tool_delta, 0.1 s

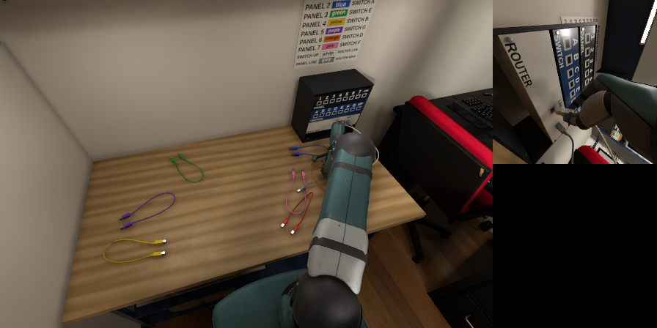R 414 653 799, 51 26 82, -10 -93 36, 2, tips 15 33 124, 16 56 126, 7 45 63. Base. Head -15 49. Camera 1562, 0 75 66, 100 0 0

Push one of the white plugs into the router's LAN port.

R500500500500500500498t500506498i501493498m500500501 B500500500
